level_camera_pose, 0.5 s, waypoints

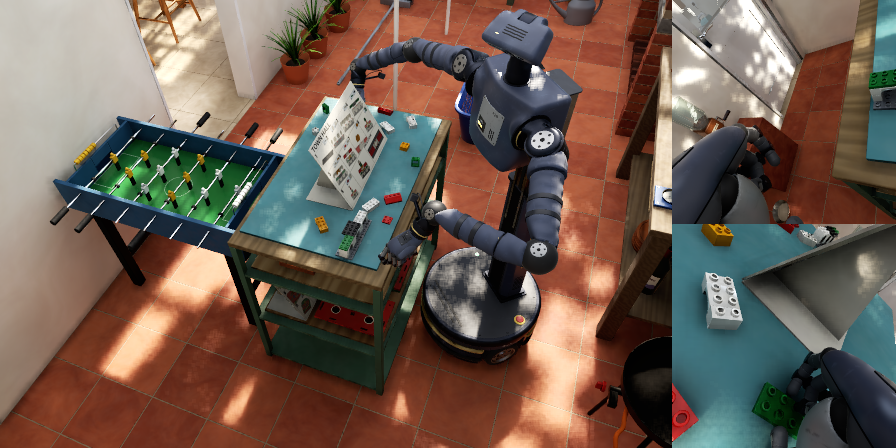R -2 1549 1929, 0 100 -1, -16 0 -99, 20, tips 16 23 106, 17 72 107, 7 44 74, -10 40 66, -21 39 59. L 96 1404 1044, 0 100 0, 95 0 32, 35, tips 15 -12 111, 15 -81 112, 6 -43 74, -10 -40 66, -21 -39 59. Base. Camera 2437, -5 76 65, 100 7 0
R500887732500600499484500401020t500500500i500500500m500500500r500500500l500500500 L524851511500600500595500532035t500500500i500500500m500500500r500500500l500500500 B500500500

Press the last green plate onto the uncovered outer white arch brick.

R500888733500600500484500401021t500496500i501494500 L524851511500600500595500532036m500500499r500500499
